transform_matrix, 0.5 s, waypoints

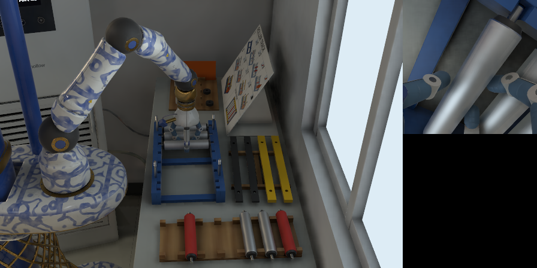R 415 245 43, -1 0 -100, -4 100 0, 42, tips 0 -33 146, 23 16 145, -21 15 145. Base. Camera 442 -1184 1071, 1 82 -57, 100 -1 0
matrix: -0.999 -0.041 -0.007 0.415 -0.041 0.999 0.004 0.245 0.007 0.004 -1.000 0.043; gripper: 0.042; thumb: 0.000 -0.033 0.146; index: 0.023 0.016 0.145; middle: -0.021 0.015 0.145
base: 0.000 0.000 0.000

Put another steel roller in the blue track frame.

matrix: -0.995 0.094 -0.009 0.433 0.094 0.996 -0.002 0.211 0.009 -0.003 -1.000 0.096; gripper: 0.049; thumb: 0.000 -0.032 0.146; index: 0.027 0.017 0.146; middle: -0.028 0.017 0.146
